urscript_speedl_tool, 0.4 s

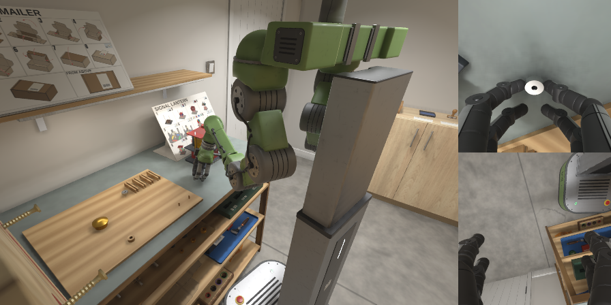R 527 546 1097, 0 100 0, -76 0 -65, 126, tips 18 -74 147, 18 74 147, -18 74 147, -18 -74 147. L -123 613 898, -28 96 -7, 25 0 -97, 22, tips 18 18 147, 18 -20 147, -18 -17 147, -18 17 147. Base. Camera 635, 1 48 88, 100 -3 0

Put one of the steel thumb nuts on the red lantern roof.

speedl(in_tool([0.000, 0.000, 0.000, 0.00, 0.00, 0.00]), a=5) # right
rq_move(0) # right
set_thumb([0.000, 0.000, 0.000]) # right
set_index([0.000, 0.000, 0.000]) # right
set_middle([0.000, 0.000, 0.000]) # right
set_ring([0.000, 0.000, 0.000]) # right
speedl(in_tool([0.000, 0.000, 0.000, 0.00, 0.00, 0.00]), a=5) # left
rq_move(210) # left
set_thumb([0.000, 0.004, -0.001]) # left
set_index([0.000, -0.005, -0.001]) # left
set_middle([0.000, 0.014, 0.000]) # left
set_ring([0.000, -0.014, 0.000]) # left
set_base([0.000, 0.000, 0.000])
